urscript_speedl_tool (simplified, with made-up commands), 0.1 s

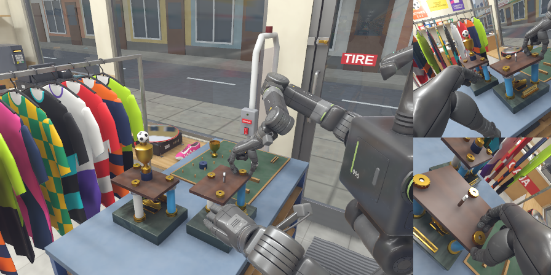R 129 504 852, 0 100 0, -94 0 35, 38, tips 15 20 125, 23 74 126, 6 73 126, -10 40 66, -21 39 59. L 71 468 519, 8 82 56, 66 38 -65, 96, tips 15 12 123, 21 -106 124, 4 -106 125, -13 -107 122, -28 -104 102. Base. Camera 1606, 0 40 91, 100 0 0

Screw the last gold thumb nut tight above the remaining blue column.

right: speedl(in_tool([0.034, 0.044, 0.004, 0.00, 0.00, 0.00]), a=5)
right: rq_move(152)
right: set_thumb([0.000, 0.000, 0.000])
right: set_index([0.000, 0.000, 0.000])
right: set_middle([0.000, 0.000, 0.000])
right: set_ring([0.000, 0.000, 0.000])
right: set_little([0.000, 0.000, 0.000])
left: speedl(in_tool([0.000, 0.000, 0.000, 0.00, 0.00, 0.00]), a=5)
left: rq_move(0)
left: set_thumb([0.000, 0.000, 0.000])
left: set_index([0.000, 0.000, 0.000])
left: set_middle([0.000, 0.000, 0.000])
left: set_ring([0.000, 0.000, 0.000])
left: set_little([0.000, 0.000, 0.000])
set_base([0.000, 0.000, 0.00])
